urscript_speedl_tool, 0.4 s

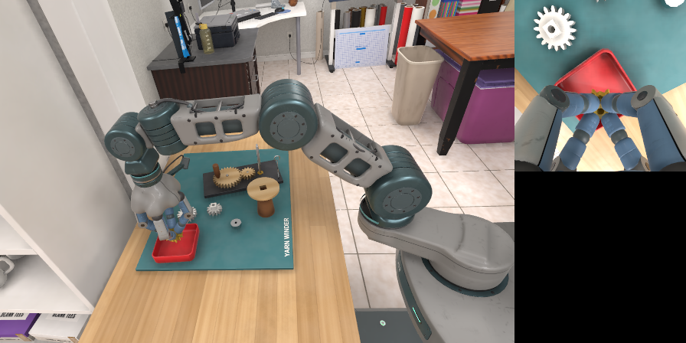R -262 528 468, 0 100 0, 18 0 -98, 11, tips 0 -15 156, 15 0 156, 0 15 156, -15 0 156. Base. Camera 607, -7 62 78, 99 10 0

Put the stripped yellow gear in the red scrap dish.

speedl(in_tool([-0.003, -0.007, 0.056, 0.00, 0.00, 0.00]), a=5)
rq_move(255)
set_thumb([0.000, -0.001, 0.002])
set_index([0.000, 0.000, 0.000])
set_middle([0.000, 0.000, 0.000])
set_ring([0.000, 0.000, 0.000])
set_base([0.000, 0.000, 0.000])
